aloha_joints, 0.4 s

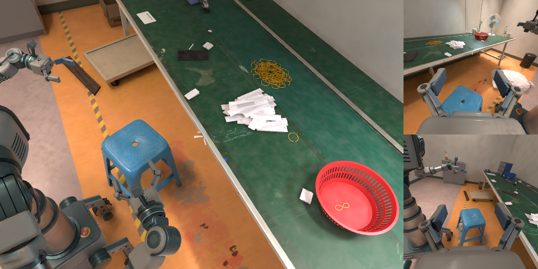R joints -8 41 34 124 132 -82 114, 327 -276 254, 19 98 -7, 97 -18 18, 96. L joints -23 38 37 123 -57 62 -65, 370 330 186, 59 -81 -7, -81 -59 1, 96. Torso joints 280. Base. Camera 203 -695 958, 41 46 -79, 77 -63 4
[-0.393, 0.659, 0.649, 2.146, -0.990, 1.077, -1.126, 1.00, -0.136, 0.724, 0.601, 2.156, 2.311, -1.431, 1.984, 1.00, 0.280, 0.000, 0.000, 0.000]

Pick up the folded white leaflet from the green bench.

[-0.391, 0.658, 0.651, 2.138, -0.985, 1.083, -1.131, 1.00, -0.134, 0.726, 0.597, 2.162, 2.307, -1.425, 1.989, 1.00, 0.280, 0.041, -0.114, 0.125]
